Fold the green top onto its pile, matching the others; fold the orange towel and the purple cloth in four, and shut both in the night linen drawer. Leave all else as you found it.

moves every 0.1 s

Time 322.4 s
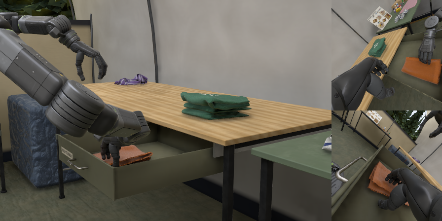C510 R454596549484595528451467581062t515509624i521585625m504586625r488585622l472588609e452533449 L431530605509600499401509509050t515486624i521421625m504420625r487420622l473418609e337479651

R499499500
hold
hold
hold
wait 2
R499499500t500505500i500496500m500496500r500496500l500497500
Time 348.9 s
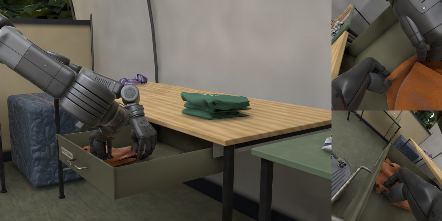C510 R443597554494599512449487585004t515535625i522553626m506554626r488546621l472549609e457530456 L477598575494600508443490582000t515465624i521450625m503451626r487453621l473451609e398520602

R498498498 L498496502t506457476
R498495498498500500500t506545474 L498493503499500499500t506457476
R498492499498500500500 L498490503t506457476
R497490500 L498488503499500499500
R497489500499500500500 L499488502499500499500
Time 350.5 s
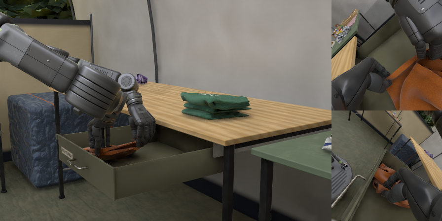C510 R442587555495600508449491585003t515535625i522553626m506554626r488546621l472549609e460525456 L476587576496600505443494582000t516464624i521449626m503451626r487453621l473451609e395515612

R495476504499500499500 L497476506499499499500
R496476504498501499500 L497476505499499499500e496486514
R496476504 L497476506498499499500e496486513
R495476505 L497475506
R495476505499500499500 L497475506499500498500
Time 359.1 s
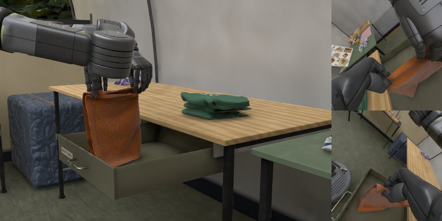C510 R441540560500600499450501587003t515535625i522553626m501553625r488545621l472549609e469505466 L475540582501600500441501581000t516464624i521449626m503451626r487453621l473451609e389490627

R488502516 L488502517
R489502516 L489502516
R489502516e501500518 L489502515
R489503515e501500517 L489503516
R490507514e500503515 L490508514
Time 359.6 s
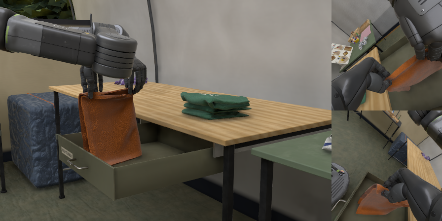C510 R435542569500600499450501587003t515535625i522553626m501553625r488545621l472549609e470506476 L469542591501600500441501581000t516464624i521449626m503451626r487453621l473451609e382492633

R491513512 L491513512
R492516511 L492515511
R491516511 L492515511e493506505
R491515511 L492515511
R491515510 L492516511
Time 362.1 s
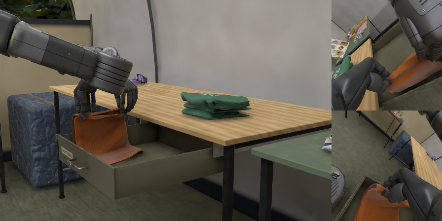C510 R426561583500600499450501587003t515535625i522553626m501553625r488545621l472549609e465517490 L460561605501600499441501581000t516464624i521449626m503451626r487453621l473451609e372502639

R506473488 L507473488
R506475488501500500500 L506475488
R506475488 L506475488
R506475488 L506474489
R506474489e506484491 L506475489500500501500
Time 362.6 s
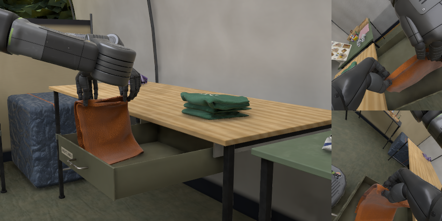C510 R430549577500600500450500587003t515535625i522553626m501553625r488545621l472549609e468511484 L464549599501600500441501581000t516464624i521449626m503451626r487453621l473451609e376495637

R505474489 L506474489
R505474488 L506475489e509485494
R506476488 L506475489
R508480486 L508480486500500499500
R509485483499500499500 L509484483499500498500
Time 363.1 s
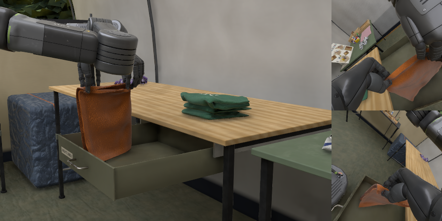C510 R433537571500600500450500587003t515535625i522553626m501553625r488545621l472549609e470504479 L467537593500600499441500581000t516464624i521449626m503451626r487453621l473451609e381489634

R510487481 L510487482498500498500
R510487481498500499500 L511487482497500498500
R511487481 L511488482
R510488482498500499500 L511488482498500498500
R510488481 L511487482498500498500
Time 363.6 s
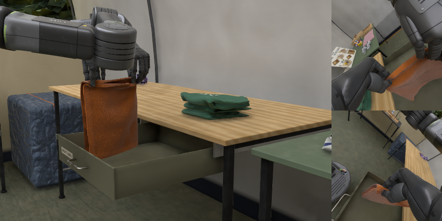C510 R440531562502600498450502587003t515535625i522553626m501553625r488545621l472549609e471500470 L473531584503600496441505581000t516464624i521449626m503451626r487453621l473451609e386487629

R510487482499500499500 L510487482497500498500e510495489
R510487481498500499500 L510487482497500498500e510494489
R510488481 L510488482498500498500
R512493479 L512493480498500498500
R513497478 L514496478498500497500
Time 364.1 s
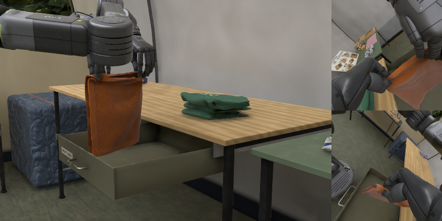C510 R446525552503600496450504586003t515535625i522553626m501553625r488545621l472549609e470498461 L480525574506599491441510580000t516464624i521449626m503451626r487453621l473451609e392485623

R514499476499501500500 L514499477498500498500
R514499476 L514499477498500498500
R513499476499500499500e493495476 L514499477497500498500
R513499476 L514499477497500497500
R514498476 L514499477
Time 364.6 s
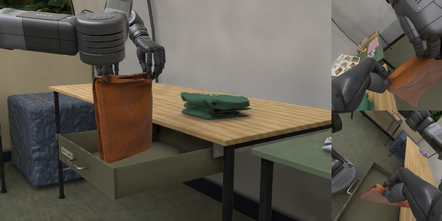C510 R454525539503600496450505587003t515535625i522553626m501552625r488545621l472549609e466496448 L488525561509599487442516580000t516464624i521449626m503451627r487453621l473451609e399487614

R514499476499500500500 L513499477498500498500e512500478
R514499475 L514499476497500498500e512500476
R513500476 L514499478497499498500
R511503480 L511503480498500498500
R509507483 L509507484498500498500
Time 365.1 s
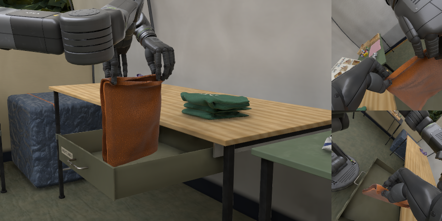C510 R462526527503600495450506587003t515535625i522553626m501552625r488545621l472549609e461496437 L496526549512598483442521579000t516464624i521449626m503451627r487453621l473451609e405488602

R508509485 L508509486498500498500
R508509487499500499500 L508509487498500498500
R505505491 L504505492
hold
R498499500
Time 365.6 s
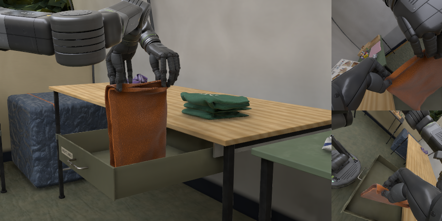C510 R466530521504600495450506586003t515535625i522553626m501552625r488545621l472549609e459496433 L499530544514597481443524579000t516464624i521449626m503451627r487453621l473451609e407492596

hold
hold
L499499500
hold
hold
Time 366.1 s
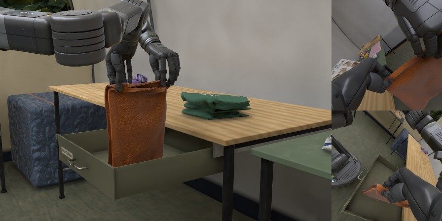C510 R465530521504600495450507586003t515535625i522553626m501552625r488545621l472549609e459496433 L499530544514597481443524579000t516464624i521449626m503451627r487453621l473451609e407492596

hold
hold
hold
hold
R497504503500501501500 L497504503
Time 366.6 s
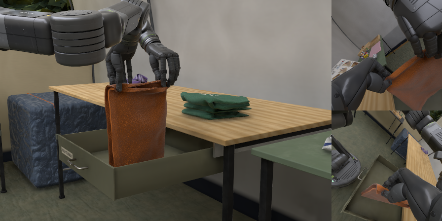C510 R465530521504600495450507586003t515535625i522553626m501552625r488545621l472549609e459496433 L499530544514597481443524579000t516464624i521449626m503451627r487453621l473451609e407492596

R496510506501501501500 L496510505501499500500
R496514508501500501500 L495514506502499501500
R495514508501500501500 L495513507502500501500
R493511509502500501500 L493511509502500501500
R491509511 L491508511502500501500
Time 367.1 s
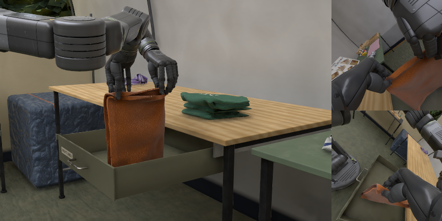C510 R464537525502600497450504587003t515535625i522553626m501553625r488545621l472549609e459499434 L498537547512598483442521579000t516464624i521449626m503451627r487453621l473451609e406495599

R490507513501500501500 L490506512502500501500
R490507513 L490506513502500501500
R491507513501500500500 L491507513502500502500e496499509
R491507513501500500500 L491507513502500502500e496498508
R491506512 L491506512502500501500e496500509
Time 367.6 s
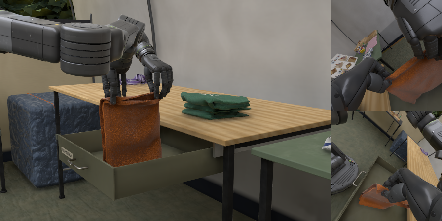C510 R459541532500600498450502587003t515535625i522553626m501553625r488545621l472549609e461502438 L493541553510599487442516580000t516464624i521449626m503451627r487453621l473451609e403495605

R490506513501500500500m504487493 L490506513502500501500e495502510
R489504515 L489504515502500501500e495501512
R488501517e506501512 L489500517502500501500e493498513
R487499518 L488499518502500501500e492498514
R487499518 L487499518e492498515
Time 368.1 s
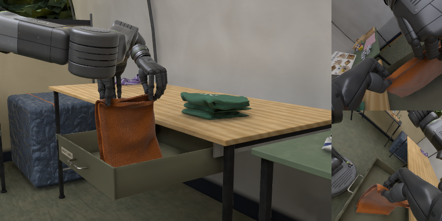C510 R454543540500600499450501587003t516535625i522553626m505553626r489545621l472549609e464503444 L488543561508599490441512580000t516464624i521449626m503451627r487453621l473451609e399495612

R487499518 L487500519502500502500
R487499518 L488499519
R487499519 L488498518502500501500
R487500518 L487499518502500501500
R487499518 L487499519502500501500
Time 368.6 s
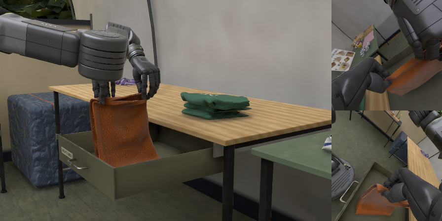C510 R448543549500600499450501587003t516535625i522553626m505553626r489545620l472549609e467506454 L482543571505600494441508580000t516464624i521449626m503451627r487453621l473451609e394494620

R487499518 L488499518502500501500
R487499519 L488499518502500501500
R487499518 L488499518502500502500
R487499518 L487499518e491496511
R487500518 L487499518501500501500
